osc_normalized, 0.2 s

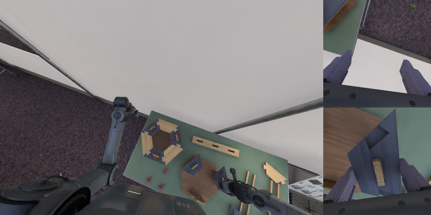R 86 -439 918, -1 0 -100, 26 -97 0, 81. L 410 284 1011, 0 0 -100, 0 100 0, 94. Base. Camera 214 11 1789, 35 7 -93, 19 -98 0

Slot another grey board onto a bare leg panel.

[0.000, 0.001, -0.030, 0.000, 0.000, 0.000, -0.44, 0.000, 0.000, 0.000, 0.000, 0.000, 0.000, -1.00, 0.000, 0.000, 0.000]
